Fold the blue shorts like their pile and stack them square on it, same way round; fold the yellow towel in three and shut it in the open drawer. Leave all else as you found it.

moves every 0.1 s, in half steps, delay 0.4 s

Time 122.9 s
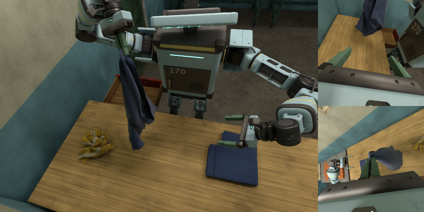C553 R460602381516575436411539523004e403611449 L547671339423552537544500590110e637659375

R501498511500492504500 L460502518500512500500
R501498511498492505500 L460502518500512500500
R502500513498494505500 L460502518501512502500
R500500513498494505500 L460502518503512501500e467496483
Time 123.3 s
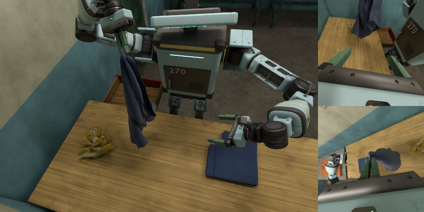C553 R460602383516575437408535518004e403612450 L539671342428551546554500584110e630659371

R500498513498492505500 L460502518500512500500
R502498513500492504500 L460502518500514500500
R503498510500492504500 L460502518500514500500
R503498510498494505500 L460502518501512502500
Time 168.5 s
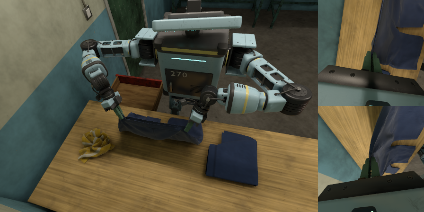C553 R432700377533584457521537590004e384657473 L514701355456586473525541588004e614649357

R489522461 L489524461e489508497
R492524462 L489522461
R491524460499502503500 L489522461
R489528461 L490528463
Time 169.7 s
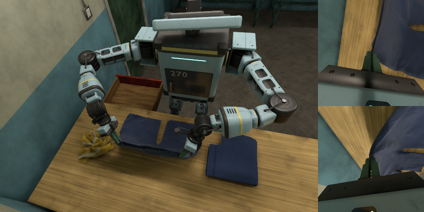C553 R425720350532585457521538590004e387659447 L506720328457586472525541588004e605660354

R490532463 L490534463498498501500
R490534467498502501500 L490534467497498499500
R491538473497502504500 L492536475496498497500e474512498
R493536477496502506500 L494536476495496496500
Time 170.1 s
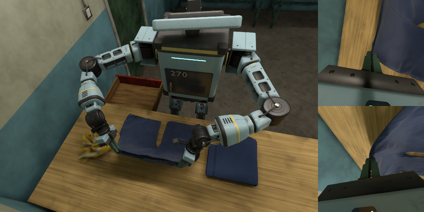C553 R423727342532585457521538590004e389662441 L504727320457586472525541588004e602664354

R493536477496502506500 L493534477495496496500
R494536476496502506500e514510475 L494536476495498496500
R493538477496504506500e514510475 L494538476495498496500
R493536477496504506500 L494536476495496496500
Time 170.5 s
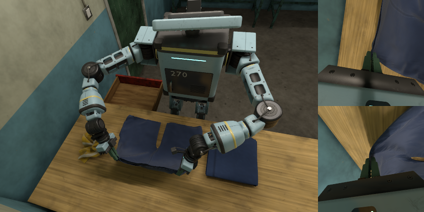C553 R421735336530585456521539590004e392666434 L502735313458586470524542588004e597668353

R493538477499502507500 L493536477497496495500
R492536475496502506500 L493536477495498496500
R493536477496504506500 L494538476495498496500
R493536477496504506500 L494536476495496496500
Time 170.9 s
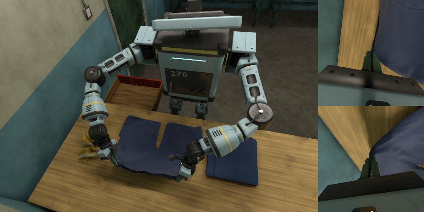C553 R419743330525585454521542588004e395669429 L501743308462586467524544587004e591672354

R493534477498502505500 L494532479495496496500
R497520486 L497522486
R498506496499500503500
hold
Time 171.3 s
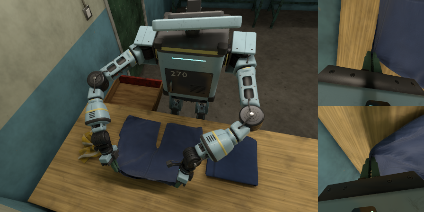C553 R418751325521585452521544587004e399674423 L500752303466587464524545586004e584677355

hold
hold
L500500500
R500500500 L500502500
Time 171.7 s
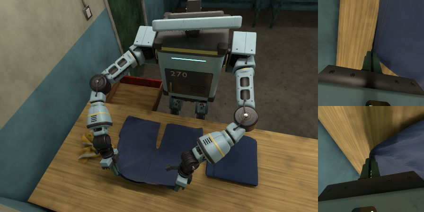C553 R417755323519585451520546587004e402677420 L499755300468587462523546586004e579680356

L501504502
hold
L500500500
hold
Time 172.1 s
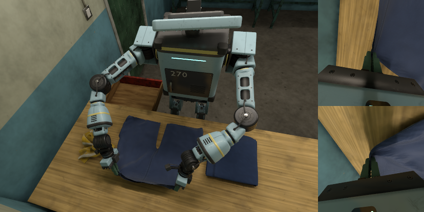C553 R417755323519585451520546587004e402677420 L499755300468587462523546586004e579680356

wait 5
R497512495 L498510496
R497524490 L497522490
R496530488 L496526488
R496526488499502498500 L498522487
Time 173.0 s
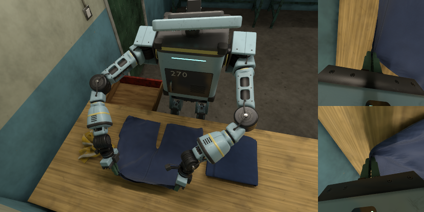C553 R417755323518585451520546587004e402677420 L499756301468587462523546586004e579680356

R496526488 L496524488
R497528490 L496526488500500500500
R498522492 L496522493
R498518496 L500518496
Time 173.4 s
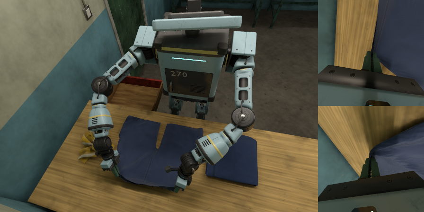C553 R417759321519585451520545587004e405680418 L498760299468587462523546586004e577683357

R498516496 L500516496
R500518496 L499516498
R498518496 L499516498
R499516498 L500516496
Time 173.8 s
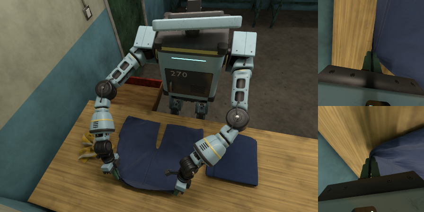C553 R416765319519585451521545587004e409685416 L498765297468587463524545586004e572686359

hold
R499502498
hold
hold
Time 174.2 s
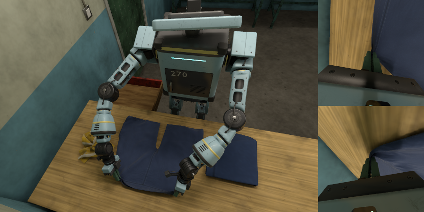C553 R416769318519585451521545587004e412688414 L498769296468587463524546586004e569690361

hold
R500502500500500500510 L499500498500500500508
R499502498500500500519 L499500498500500500519
hold
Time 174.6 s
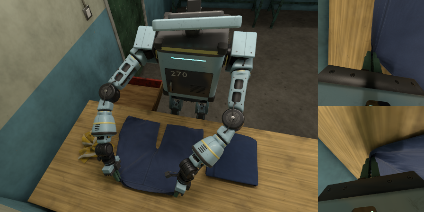C553 R416770318519585451521545587004e412689414 L498770296468587462524546586004e569690361

R500498500501498502511 L499500498502500499511
R500498500
R499496498 L501498497
R499490494 L499490494
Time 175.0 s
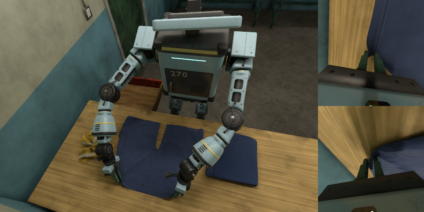C553 R416770318519585451521545587023e413689414 L498770296468587462524546586023e569690361

R497480490 L499480489
R495476489e496482493 L498476487
R495478489e498482492 L499476489
R495476489e499486494 L498476487
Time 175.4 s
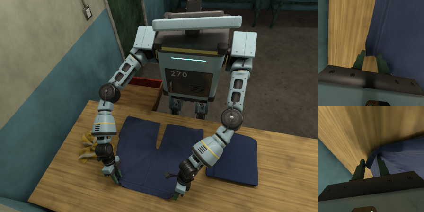C553 R416770318519585452520545587034e413689413 L498770295468587463524545586034e568690362

R497474490e500486496 L497474490500498500500
R502472504504490507500 L500474504507490501500
R509472518508482516500 L501470520513482500500e508472489
R510468524509478518500 L501468524518478500500e510468488
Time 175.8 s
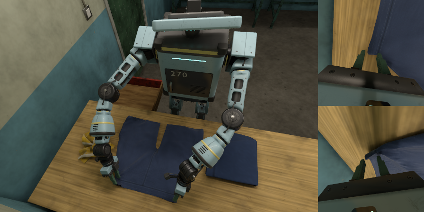C553 R415765316519585451520545587034e413686412 L497765293468588463524545586034e568688360

R510468524509478518500 L502468526519478502500e508474489
R508472525509478518500 L502472526518478500500
R509466522509478518500 L501464524518478500500
R510470524511478517500 L503470528518478500500
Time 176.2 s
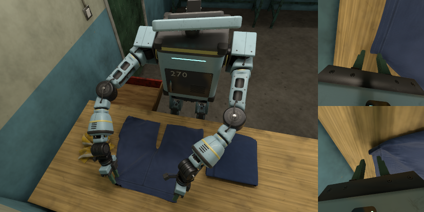C553 R415759316517588455511544589034e411680412 L497759294471589465517540590034e569683359

R510470524511478517500 L502468526519478502500
R511466521509476518500 L499466525519478502500
R511468521509476518500 L500468527518478500500
R509468522511478517500 L500468527518480500500
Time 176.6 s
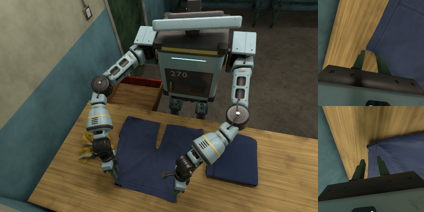C553 R418751322511593465488537592034e407671413 L497751300476594475499526597034e571677357

R507468523511478517500 L500468527518478500500
R510468524511478517500 L499468525518478500500
R510466524509478518509 L500466527516478501509
R510462524508474512500 L505464527513478498500
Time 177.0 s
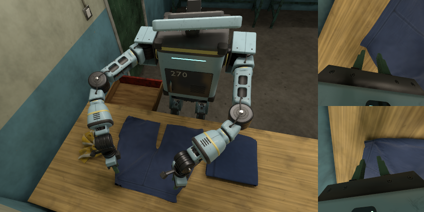C553 R420745326504596472469528591034e405666414 L498745305479596482484514598034e572674356

R509462527509472504517e490470512 L507460528507478496511e512468494
R512460528507470501500 L506458529504478495500
R512458528507468501510 L506458529505478493509
R510458529507468501500 L507460528506478495500
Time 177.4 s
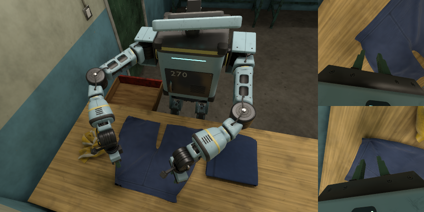C553 R422737332495598479451516586035e405660414 L497737311481598492467502595042e573671355

R512458528507470501509 L506458529504478495510
R513458529508470503500 L507458528504478494500
R513458529508468503509 L507458528505478493509
R510458529507468501500 L507458528506478495500
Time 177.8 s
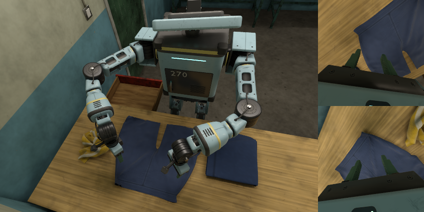C553 R424729338497599483432510573063e402654418 L499728317486599493452499587062e576664354

R509460527507470501510 L506458529504478495509
R512458528507470501500e497476511 L506460529504478495500e501468502
R510458529507470501509e497474511 L506460529504478495510
R510458529507470501500 L507458528505478493500
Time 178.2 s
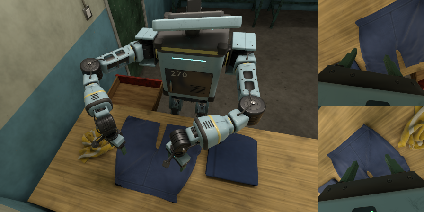C553 R427719344499599488417505555081e400650421 L500719323491599495437498578082e577659353

R510462529508470503509 L506460529505478493509
R509456527508470503500 L506456529504478495500
R509460527507472501500 L507462528504480495500
R506476517504482500500 L506476515503488496500
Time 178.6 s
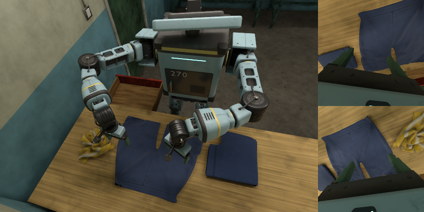C553 R429709350500600493406503534100e399645424 L502709330495600496425498566101e578652354

hold
R500502500
hold
hold
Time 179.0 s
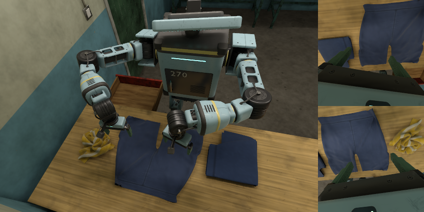C553 R431701356500600499401500512109e398642426 L503700336500600500415500552110e578647354

hold
R500502500 L500498500
R501504502
hold
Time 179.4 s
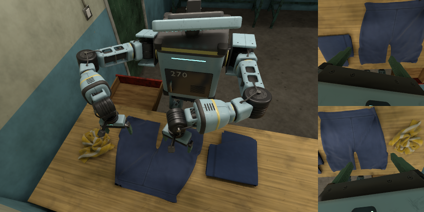C553 R431700357500600500400500509109e398641427 L503699336500600500414500551110e578647354

hold
hold
R498506535500498500500
R494512571503496501500
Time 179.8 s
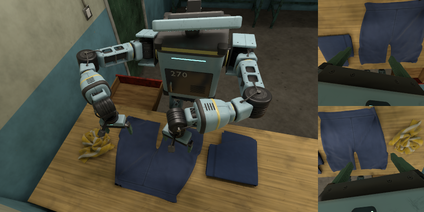C553 R431700357500600500400500509109e398641427 L503699337500600500414500551110e578646354

R492514585503496501500e469506563
R495514586504496498500e472506564
R497514582504496498500 L500500500
R497516582504496500500
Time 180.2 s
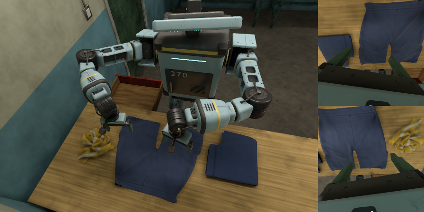C553 R431701362500600500400500508109e396642429 L503699336500600500414500551110e578646354

R495512581504496500500
R494514584504496500500
R494516584
R495514581504496500500
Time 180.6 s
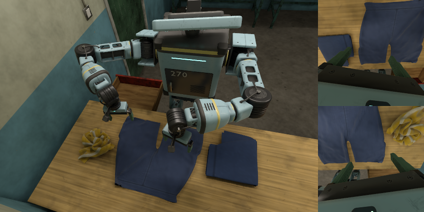C553 R430705383500600503400500505109e388645447 L503699337500600500414500551110e578647354

R495514581504496500500
R496512576504496500500
R498508548
hold
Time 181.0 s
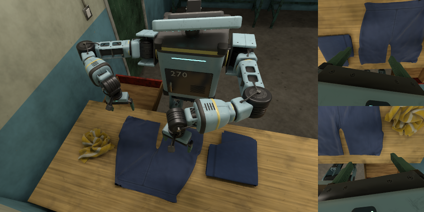C553 R429707400500600504400500503109e385649459 L503699337500600500414500551110e578646354

hold
hold
hold
hold
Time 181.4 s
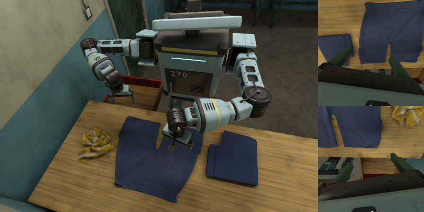C553 R428709413500600506400500500109e384655473 L503699337500600500414500551110e578646354

R498498501
R498498501
hold
hold
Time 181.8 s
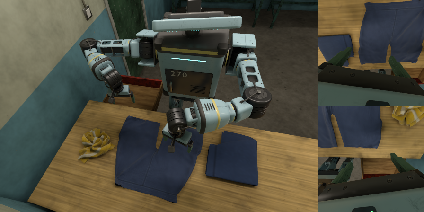C553 R428709413500600507400500500109e384655472 L503699337500600500414500551110e578646354

R497510504497502499490 L467512501496496502490
R496520505496506500480 L434524502491494505480
R492524506496506500500 L422530506489494505500e438510514
R492522506496506500487 L424528505489494505485e438508516
R495522507496506500500 L426528504490494507500e438512519
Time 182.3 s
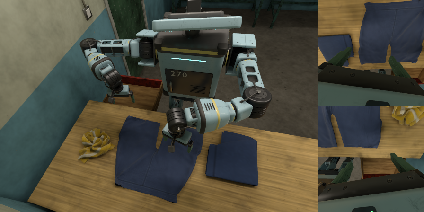C553 R428709413500600507400500500109e384655473 L503699337500600500414500551110e578646354

R496524506496506500490 L426532504490494507490e437518521
R494522505496506500500 L425524503489494505500e435514527
R494522505496506500500 L430526504491494505500e438516527
R496514505 L456516502493496504500
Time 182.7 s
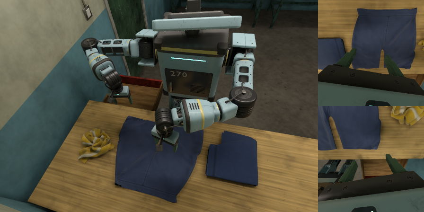C553 R426714414500600504400500505080e385657477 L488705337497600493412501547080e565648357

hold
hold
hold
L500502500
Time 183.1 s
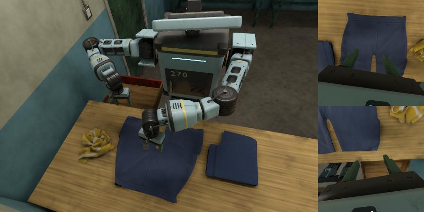C553 R425719415500600501400500509070e385659481 L472711338494599486409500542070e550652363

hold
L498502501
hold
L500502500
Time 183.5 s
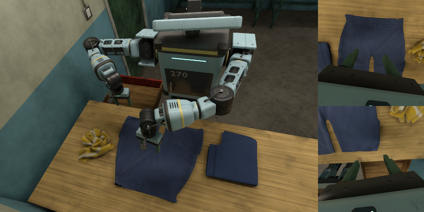C553 R425719416500600500400500509070e385659482 L470712338493598484409500542070e549653363

hold
hold
hold
R501500497 L502500499
B500500499
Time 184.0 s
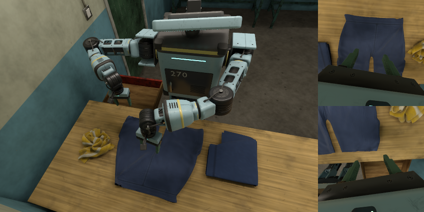C553 R425719416500600500400500509070e385659482 L470712338493598484409500542070e549653363

R501500497 L504500498 B500500498
R502500495500498500500 L505500497 B500500497
R504500494 L507500496500498500500 B500499496
R504500491500498500500 L511500495 B500499495
R504500491500498500500 L511500495500498500500 B500499494
